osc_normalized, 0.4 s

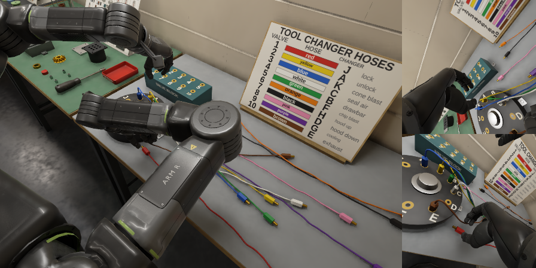R 422 16 55, 0 0 -100, 93 -37 0, 24, tips 15 27 124, 24 66 126, 6 66 125, -10 40 66, -21 39 60. L 554 37 223, 9 33 -94, -97 26 0, 26, tips 15 -26 124, 24 -67 125, 6 -67 125, -10 -40 66, -21 -39 59. Base. Camera 53 -390 645, 60 33 -73, 49 -87 0

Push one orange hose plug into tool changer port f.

[-0.004, 0.005, -0.184, -0.001, 0.014, -0.001, 0.49, 0.000, 0.000, 0.000, 0.000, 0.000, 0.000, 0.000, 0.000, 0.000, 0.000, 0.000, 0.000, 0.000, 0.000, 0.000, 0.000, 0.000, 0.000, 0.000, 0.000, 0.000, 0.47, 0.000, 0.000, 0.000, 0.000, 0.000, 0.000, 0.000, 0.000, 0.000, 0.000, 0.000, 0.000, 0.000, 0.000, 0.000, 0.000, 0.000, 0.000]
